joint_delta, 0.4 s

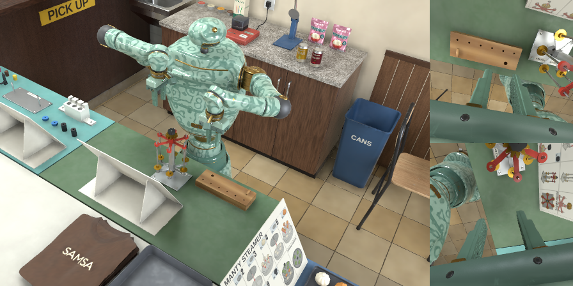R joints 142 28 -101 106 164 -110 33, 399 -93 356, -1 -2 -100, 97 -23 0, 46. L joints 111 36 -79 94 152 -137 97, 506 181 294, 0 2 -100, -26 -96 -2, 28. Torso joints 279. Base. Camera 1768 511 1356, -75 -19 -63, -29 95 6

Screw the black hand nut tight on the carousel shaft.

done
